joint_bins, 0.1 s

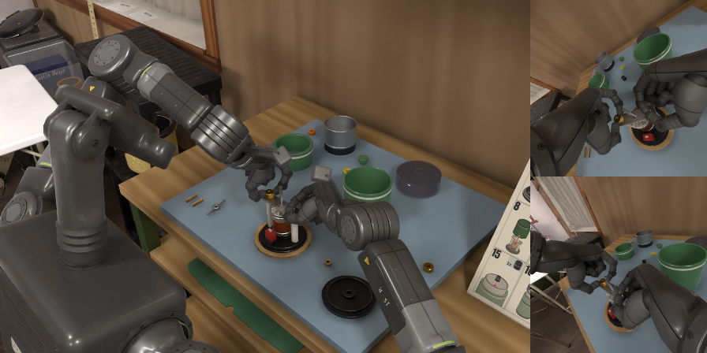R joints 85 52 -60 121 -80 47 -125, 432 -19 105, -37 73 -57, 89 46 1, 0, tips 19 40 105, 19 53 105, 7 44 65, -10 42 59, -22 40 53. L joints 136 21 -93 117 87 -98 111, 435 33 110, 0 0 -100, -95 -30 0, 0, tips 8 -37 106, 27 -59 109, 7 -44 70, -10 -41 63, -21 -40 56. Torso joints 150. Base. Camera -84 -587 745, 52 62 -59, 74 -67 -6

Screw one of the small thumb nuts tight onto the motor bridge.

128 128 128 128 128 128 128 1 128 128 128 128 128 128 128 128 128 128 128 128 128 128 128 128 128 128 128 128 128 128 5 127 129 128 129 126 128 128 128 128 128 128 128 128 128 128 128 128 128 128
